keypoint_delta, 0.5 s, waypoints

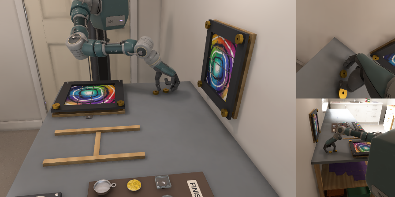R 90 431 948, 0 100 0, 99 0 13, 46, tips 15 16 124, 24 77 125, 6 78 125, -10 40 66, -21 39 60. Base. Camera 452, 1 46 89, 100 -2 0

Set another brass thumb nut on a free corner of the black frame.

R500505500518501502482501498t500512500i500489500m500489500r500500499l500500500 B500500500
